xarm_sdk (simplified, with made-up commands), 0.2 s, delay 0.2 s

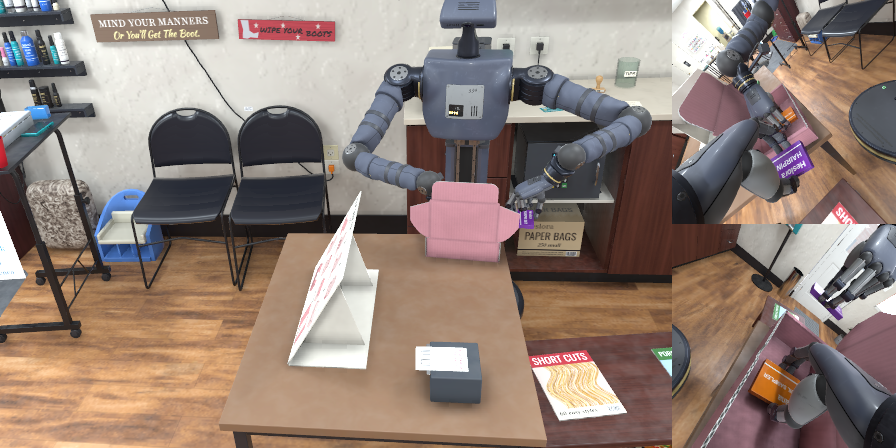R 484 41 828, 1 0 -100, -3 100 0, 50, tips 15 15 124, 24 80 126, 7 80 125, -10 43 56, -22 41 51. L 466 219 924, 0 0 -100, -5 100 0, 40, tips 15 -19 124, 24 -74 125, 6 -74 125, -10 -43 56, -22 -41 51. Base. Camera 2126 163 1828, -83 -27 -49, -27 96 -6
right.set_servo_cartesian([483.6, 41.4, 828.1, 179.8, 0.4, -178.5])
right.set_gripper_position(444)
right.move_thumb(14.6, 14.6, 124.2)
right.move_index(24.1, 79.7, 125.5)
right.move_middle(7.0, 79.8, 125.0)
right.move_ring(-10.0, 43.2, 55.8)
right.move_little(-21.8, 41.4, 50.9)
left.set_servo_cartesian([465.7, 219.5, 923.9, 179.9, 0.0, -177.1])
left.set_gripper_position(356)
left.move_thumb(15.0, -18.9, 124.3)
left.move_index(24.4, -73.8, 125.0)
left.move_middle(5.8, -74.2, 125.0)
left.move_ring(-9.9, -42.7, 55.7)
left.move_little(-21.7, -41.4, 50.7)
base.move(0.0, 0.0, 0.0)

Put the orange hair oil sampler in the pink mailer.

right.set_servo_cartesian([482.7, 41.5, 821.1, 179.8, 0.6, -178.5])
right.set_gripper_position(316)
right.move_thumb(15.1, 29.6, 122.2)
right.move_index(22.8, 73.0, 124.4)
right.move_middle(6.4, 72.2, 123.5)
right.move_ring(-10.1, 43.4, 55.6)
right.move_little(-21.4, 41.4, 50.9)
left.set_servo_cartesian([465.4, 219.9, 924.6, 180.0, 0.0, -177.0])
left.set_gripper_position(224)
left.move_thumb(15.7, -33.9, 121.4)
left.move_index(22.9, -66.2, 124.4)
left.move_middle(6.3, -67.8, 123.2)
left.move_ring(-10.2, -42.1, 55.9)
left.move_little(-21.0, -40.6, 51.2)
